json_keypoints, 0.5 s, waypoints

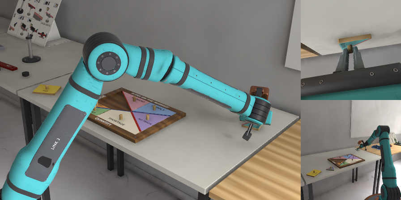R 977 -132 29, 63 53 -57, -65 76 0, 13. Base. Camera -124 -1105 776, 48 76 -43, 85 -53 1
{"arm": {"points": [901.7, -195.2, 98.2, 987.4, -144.2, 29.4, 966.3, -119.4, 29.3]}, "base": [0.0, 0.0, 0.000]}

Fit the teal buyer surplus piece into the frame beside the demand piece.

{"arm": {"points": [886.2, -173.5, 141.2, 971.1, -123.0, 72.3, 959.0, -106.8, 72.3]}}
